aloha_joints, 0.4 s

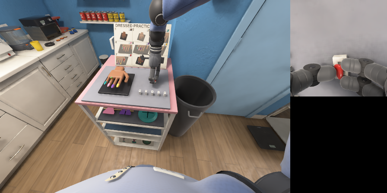R joints 134 19 -128 115 -53 37 -163, 634 -38 30, -14 1 -99, 96 -25 -14, 6, tips 0 -15 159, 15 13 160, -15 14 159. Torso joints 476. Camera 134 -1 430, 67 2 -74, 3 -100 0
[2.336, 0.327, -2.235, 2.007, -0.918, 0.639, -2.848, 0.04, 0.000, -0.015, 0.159, 0.015, 0.013, 0.160, -0.015, 0.014, 0.159, 0.476]

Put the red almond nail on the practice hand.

[2.334, 0.325, -2.237, 2.002, -0.918, 0.640, -2.853, 0.01, 0.000, -0.014, 0.157, 0.015, 0.011, 0.159, -0.015, 0.013, 0.159, 0.476]
